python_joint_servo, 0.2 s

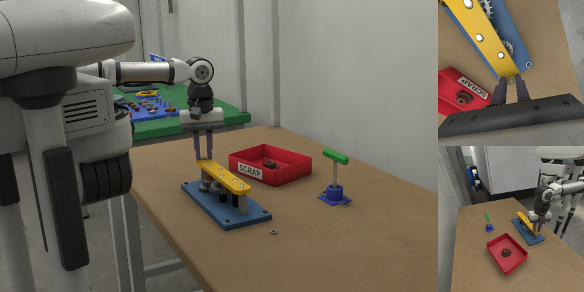R joints -87 109 88 109 71 86 -80, 641 234 917, 0 0 -100, -85 52 0, 19. Torso joints 558. Base. Camera -105 -815 1340, 58 76 -30, 79 -62 -5
arm.servo_j([-1.513, 1.904, 1.539, 1.901, 1.243, 1.495, -1.403])
arm.gripper.move(0.019)
torso.move(0.558)
base.move(0.000, 0.000, 0.000)

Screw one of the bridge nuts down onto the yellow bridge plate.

arm.servo_j([-1.510, 1.898, 1.534, 1.902, 1.253, 1.505, -1.888])
